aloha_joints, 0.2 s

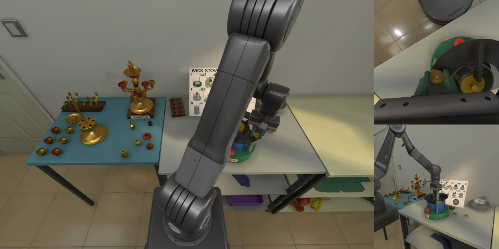R joints 36 38 96 0 46 168, 389 -315 971, 0 0 -100, 40 92 0, 27. Torso joints 535. Base. Head 0 48. Camera -89 -2 1575, 67 0 -75, 0 -100 0
[0.621, 0.670, 1.678, 0.001, 0.796, 2.933, 0.25, 0.535, 0.000, 0.000, 0.000, 0.001, 0.839]

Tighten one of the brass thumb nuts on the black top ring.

[0.622, 0.667, 1.677, 0.001, 0.802, 2.932, 0.35, 0.535, 0.000, 0.000, 0.000, 0.001, 0.839]
